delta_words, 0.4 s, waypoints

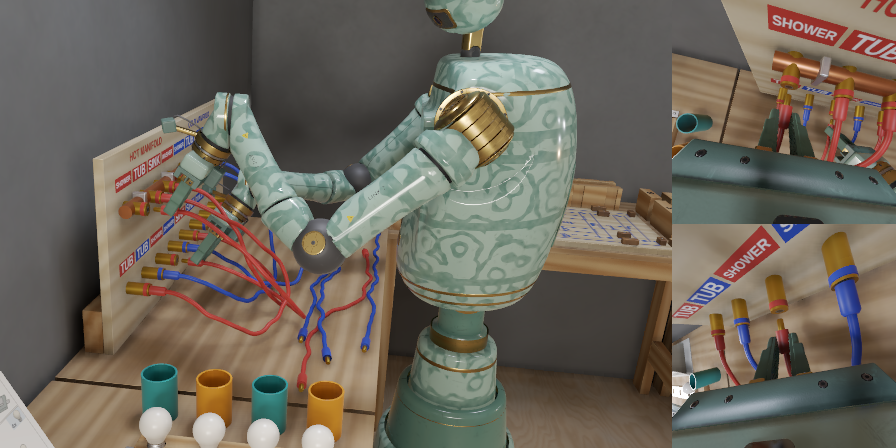R -267 546 1338, -55 77 -32, 9 43 90, 15. L -281 380 1179, -52 85 3, 9 2 100, 15. Base. Camera 1460, 2 32 95, 100 -6 0

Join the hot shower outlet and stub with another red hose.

R left 12 away 5 tipaway 0 close 15 L left 13 near 1 tipaway 0 close 15
